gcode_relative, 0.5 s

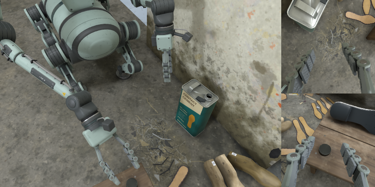R 783 -146 292, 82 14 -56, 17 -98 0, 60. L 548 165 333, 32 -3 -95, 72 -64 27, 61. Camera 992 -207 915, -55 31 -78, 50 87 -1

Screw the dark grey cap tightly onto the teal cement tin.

T1 G91 G1 X8.8 Y2.1 Z-26.9 A0.0 B0.0 C0.0 S49.8
